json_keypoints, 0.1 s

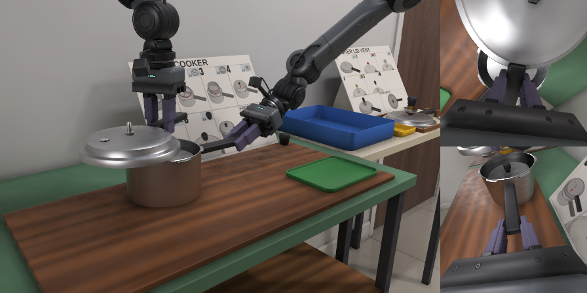R 388 -84 890, 0 88 -47, 100 0 0, 28. L 387 118 961, 0 0 -100, 87 50 0, 28. Base. Camera -297 503 1172, 75 -59 -31, -62 -79 1
{"right": {"points": [388.2, -189.8, 946.5, 364.4, -83.8, 890.1, 412.2, -83.8, 890.2]}, "left": {"points": [386.9, 117.8, 1081.0, 407.6, 129.6, 961.0, 366.4, 105.8, 961.0]}, "base": [0.0, 0.0, 0.000]}

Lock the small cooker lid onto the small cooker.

{"right": {"points": [387.7, -189.6, 946.3, 377.5, -83.6, 890.1, 397.5, -83.6, 890.1]}, "left": {"points": [407.3, 81.4, 1086.0, 416.0, 86.3, 966.0, 398.7, 76.3, 966.0]}, "base": [0.0, 0.1, 0.000]}
